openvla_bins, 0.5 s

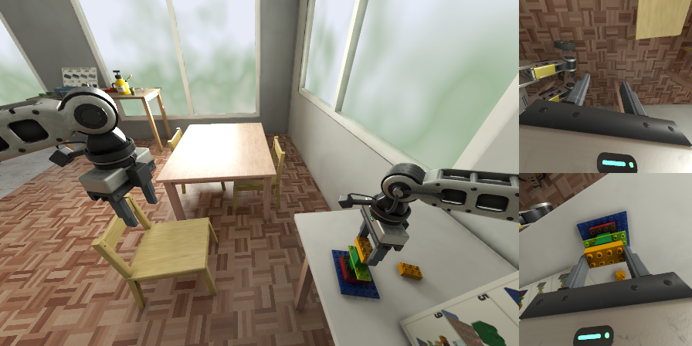R 274 189 471, 0 82 57, 13 -56 82, 62. L -252 78 398, 0 82 57, 16 -56 81, 55. Base. Camera 1283, 0 -83 -57

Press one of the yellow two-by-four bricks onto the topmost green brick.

128 134 131 128 128 128 121 128 128 128 128 128 128 128 128 128 128
